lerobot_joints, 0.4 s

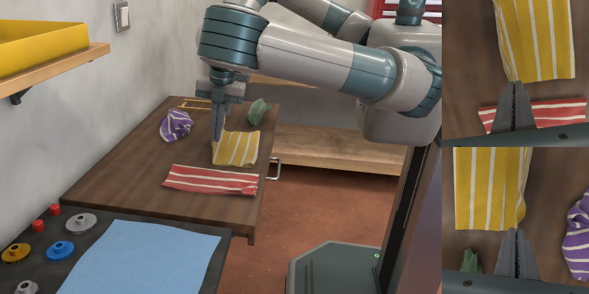R joints 118 24 -118 115 -78 65 -6, 543 -81 894, 9 1 -100, 100 0 9, 3. L joints 110 33 -108 119 96 -75 -6, 533 123 894, 10 0 -100, -100 1 -10, 2. Torso joints 595. Base. Camera 325 1048 1333, 18 -88 -45, -98 -21 1
{"right_j1.pos": 117.6, "right_j2.pos": 23.7, "right_j3.pos": -118.3, "right_j4.pos": 114.9, "right_j5.pos": -78.4, "right_j6.pos": 64.6, "right_j7.pos": -6.4, "right_grip.pos": 2, "left_j1.pos": 110.0, "left_j2.pos": 32.5, "left_j3.pos": -108.3, "left_j4.pos": 119.2, "left_j5.pos": 95.6, "left_j6.pos": -75.2, "left_j7.pos": -6.5, "left_grip.pos": 1, "t1.pos": 594.8, "forward.pos": 0.0, "left.pos": 0.0, "turn_left.pos": 0.0}

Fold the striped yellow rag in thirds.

{"right_j1.pos": 119.7, "right_j2.pos": 23.8, "right_j3.pos": -119.0, "right_j4.pos": 124.2, "right_j5.pos": -85.5, "right_j6.pos": 62.7, "right_j7.pos": 4.7, "right_grip.pos": 0, "left_j1.pos": 111.1, "left_j2.pos": 33.2, "left_j3.pos": -108.5, "left_j4.pos": 128.5, "left_j5.pos": 89.9, "left_j6.pos": -74.7, "left_j7.pos": 3.2, "left_grip.pos": 0, "t1.pos": 594.8, "forward.pos": 0.0, "left.pos": 0.0, "turn_left.pos": 0.0}
